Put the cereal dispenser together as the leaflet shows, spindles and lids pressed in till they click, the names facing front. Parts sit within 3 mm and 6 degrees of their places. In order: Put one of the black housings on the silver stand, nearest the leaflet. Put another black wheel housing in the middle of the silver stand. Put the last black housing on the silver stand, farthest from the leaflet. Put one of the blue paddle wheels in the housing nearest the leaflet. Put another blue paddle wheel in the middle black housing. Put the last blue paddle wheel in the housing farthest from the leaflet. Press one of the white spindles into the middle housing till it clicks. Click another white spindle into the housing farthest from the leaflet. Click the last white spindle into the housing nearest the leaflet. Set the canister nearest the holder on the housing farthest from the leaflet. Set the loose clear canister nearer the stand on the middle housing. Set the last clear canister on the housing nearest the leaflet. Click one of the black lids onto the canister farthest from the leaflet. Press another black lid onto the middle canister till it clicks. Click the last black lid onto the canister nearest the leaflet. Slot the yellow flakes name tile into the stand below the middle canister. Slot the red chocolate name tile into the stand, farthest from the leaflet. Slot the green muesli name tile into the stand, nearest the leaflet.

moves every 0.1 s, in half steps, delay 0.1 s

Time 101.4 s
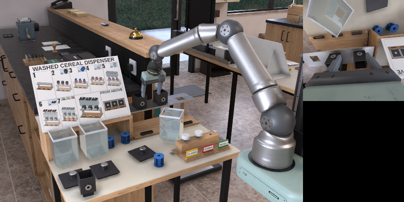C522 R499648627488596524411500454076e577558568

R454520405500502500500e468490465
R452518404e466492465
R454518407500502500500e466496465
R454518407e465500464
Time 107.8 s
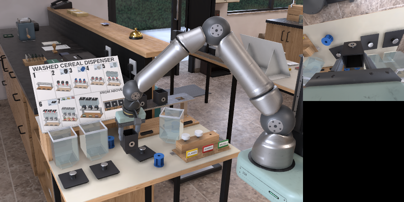C522 R480661548489597524409500459057e559550534

R573462570e570466516
R573464570500498498500e567470510
R572464568
R572462568
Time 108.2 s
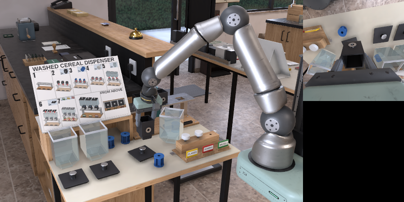C522 R497653563489596524409500458057e574542537

R574462568
R574464568500498500500
R573464570
R571464570500498498500
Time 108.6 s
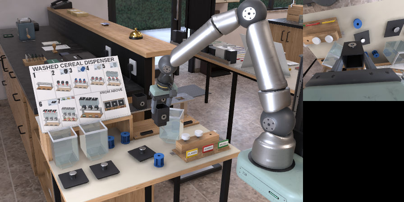C522 R513645578488596524410500457057e588536535

R571466570
R567468573500498500500
R557478579e527498516
R544490585
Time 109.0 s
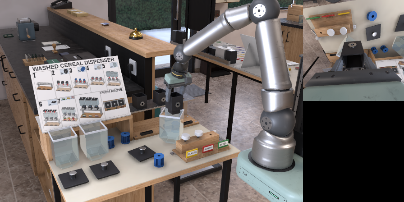C522 R528637593488596524411500455057e597534533

R527504595
R514514599500498500500
R509520604
R509522604
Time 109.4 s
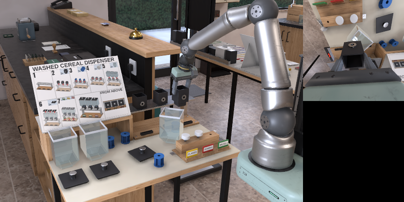C522 R535638613488597523411500454057e598537544

R509522604
R509522606502498500500e496546577
R507520606e498550577
R507520604
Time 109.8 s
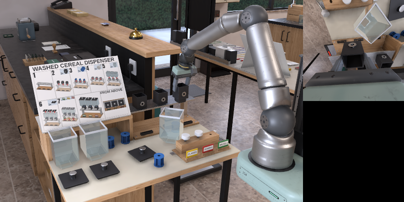C522 R538642637488597523411500454057e596546561

R507522604
R507522604
R507520595
R506516581502498500500
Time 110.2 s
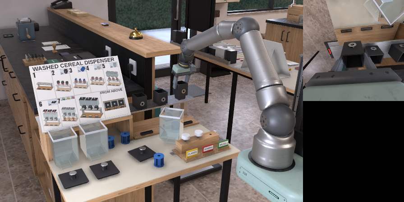C522 R539647660488597523412500453057e595559577

R504512560
R503508537
R500502518
hold
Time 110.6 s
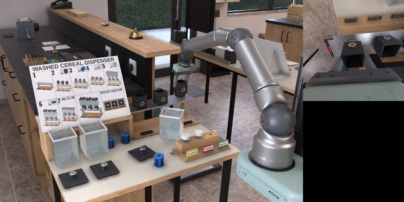C522 R541650673488597523412500452057e593569585

hold
hold
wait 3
R500502498
R500506498
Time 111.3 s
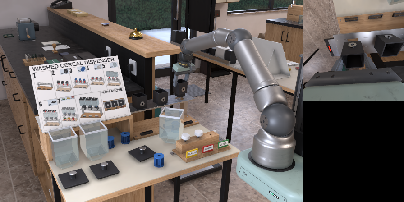C522 R541650674488596523412500452057e593570585

R500514500
R500522500
R500526500
R500526500
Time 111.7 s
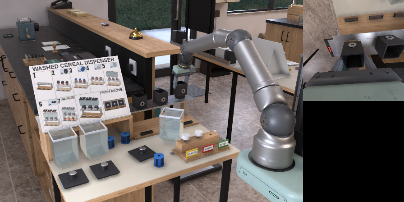C522 R541653674488596523412500453057e592571586

R500526500
R500524500
R500514500
hold
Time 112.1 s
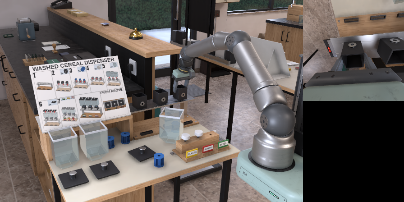C522 R541659674488596523412500453057e592573587

R500502500
hold
R500502500500500500513
Re507504504
R500502500
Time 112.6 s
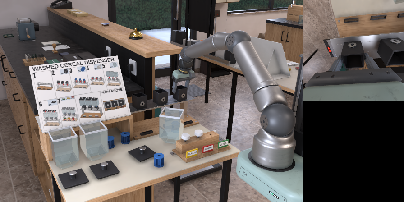C522 R541659674487596524412500453070e592572587

hold
hold
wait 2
R500490498
R501478496
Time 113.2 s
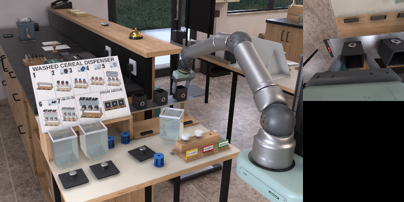C522 R541660674488596523412500453070e593573588

R500460490498500500500
R498448479496498497500
R490440461495494493500
R481440445492490490500
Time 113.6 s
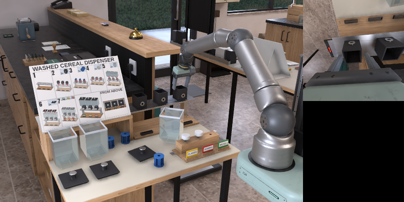C522 R541652672488597522412500452070e593569585

R474442429489486485500
R470448416487484483500
R465464411485484483500
R464484407486482481460
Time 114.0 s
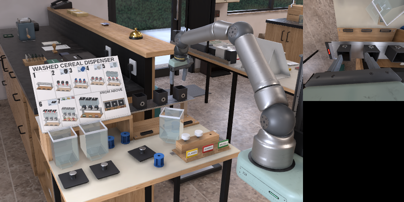C522 R535639657496599515418505444070e590561577

R462508404484480480460e471492480
R463526403484482480460e470500488
R464536407484482478482e466506489
R462538404484480480500
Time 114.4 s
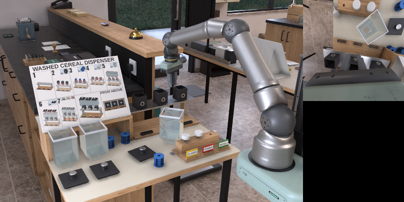C522 R527640636509600503427509432022e584558572

R463538403484480480500
R463538403484482480500
R461538402484482480500
R462538404486482481500
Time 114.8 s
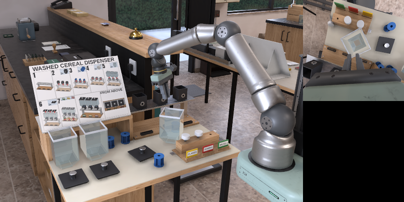C522 R519648615524597494440510421013e574561569

R464536407486482481500
R464538407484482480500e448536493
R463546411486482481500e446544495
R468554418487482483500
